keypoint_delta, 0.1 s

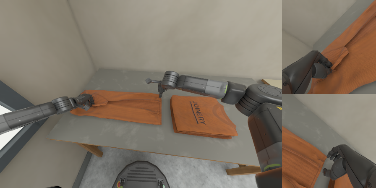R 133 471 453, 0 100 0, 11 0 99, 39, tips 15 20 124, 21 74 125, 4 74 125, -13 73 121, -27 76 109. L -353 542 407, -4 98 18, -17 17 -97, 0, tips 13 -44 124, 24 -52 126, 4 -49 125, -13 -47 122, -28 -49 109. Base. Head 2 44. Camera 578, 0 73 69, 100 0 0

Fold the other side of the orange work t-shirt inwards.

R500500500501500505500500496t500500500i500500500m500500500r500500500l500500500 L499499500501500499501500499t505477489i495516493m500503498r500498500l500498500 B500500500 E499500
